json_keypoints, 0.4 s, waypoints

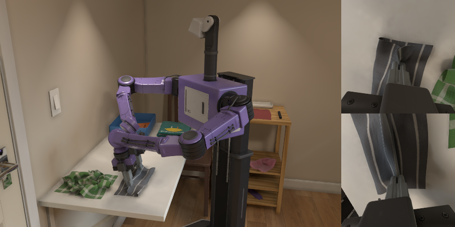R 402 -75 817, -14 13 -98, 73 -65 -19, 2. L 503 42 817, -15 12 -98, 73 -65 -19, 2. Base. Camera 953 1180 1526, -48 -82 -31, -86 50 0
{"right": {"points": [418.4, -91.0, 934.5, 393.7, -68.1, 818.8, 409.9, -82.5, 814.6]}, "left": {"points": [520.7, 26.7, 934.7, 511.3, 34.3, 814.8, 495.2, 48.8, 819.0]}, "base": [0.0, 0.0, 0.000]}

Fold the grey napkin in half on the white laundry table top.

{"right": {"points": [424.2, -102.6, 941.2, 388.5, -70.4, 830.6, 405.6, -85.6, 823.3]}, "left": {"points": [531.3, 17.1, 941.9, 512.4, 33.7, 824.0, 495.2, 49.0, 831.4]}, "base": [0.9, 0.0, 0.000]}
